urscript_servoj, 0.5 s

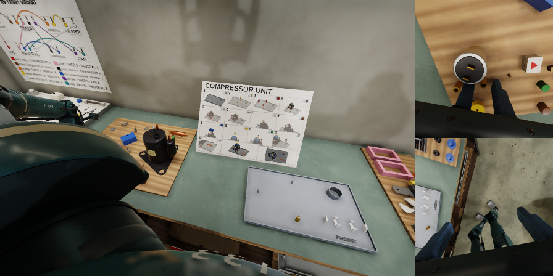R joints 137 72 -125 118 -73 93 77, 368 -331 281, -1 0 -100, -57 -82 0, 110. L joints 59 98 -107 55 -54 55 -52, 158 755 31, 0 0 -100, 5 -100 0, 28. Torso joints 478. Base. Head 41 41. Camera 93 55 554, 57 49 -66, 65 -76 0
servoj([2.3912, 1.2522, -2.1803, 2.0596, -1.2753, 1.6251, 1.3435]) # right
rq_move(0) # right
servoj([1.0254, 1.7125, -1.8709, 0.9684, -0.9436, 0.9623, -0.9140]) # left
rq_move(191) # left
set_torso([0.478])
set_base([0.000, 0.000, 0.0000])
set_head([0.7070, 0.7204])

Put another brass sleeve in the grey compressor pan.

servoj([1.0224, 1.7053, -1.8816, 0.9611, -0.9298, 0.9536, -0.9205]) # left
rq_move(255) # left
